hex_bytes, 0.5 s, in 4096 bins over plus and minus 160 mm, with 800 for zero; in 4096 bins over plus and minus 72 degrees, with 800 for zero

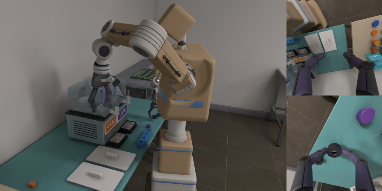R 112 817 1625, -5 97 25, -98 0 -20, 33, tips 0 -25 146, 0 25 147. L -165 393 861, -8 100 4, -50 0 -86, 48, tips 0 33 146, 0 -32 146. Base. Camera 868, 1 37 93, 100 -3 0

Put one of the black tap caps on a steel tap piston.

A20C1D4BA7A57FF6ABDBF8008008008008008007FA8088058008008009D1800800800800800800800800800
